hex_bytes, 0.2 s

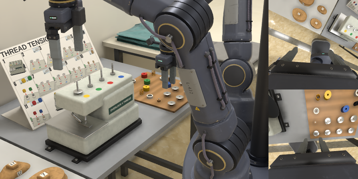R 106 700 1502, 0 100 0, 60 1 80, 40. L -166 378 983, 0 100 0, 28 0 96, 110. Base. Camera 808, -1 43 90, 100 3 0

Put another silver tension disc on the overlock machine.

7DF889990800800800A38800800800800800800000800800800
